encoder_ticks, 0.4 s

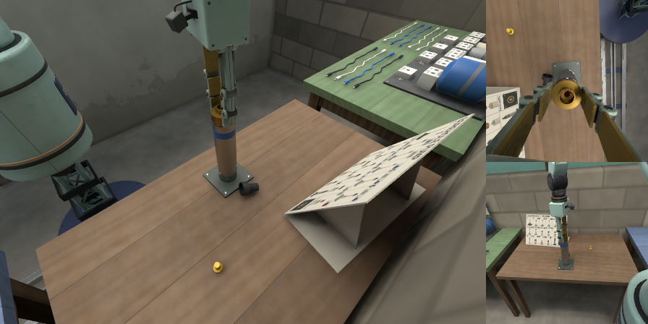R joints 54 37 123 -1 20 141, 406 -510 264, 0 0 -100, 24 97 0, 58. Torso joints 253. Camera 136 -888 584, 44 50 -74, 75 -67 0
2657,2475,3442,2042,2276,3648,58,253

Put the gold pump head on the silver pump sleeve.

2657,2476,3441,2043,2276,3968,71,253
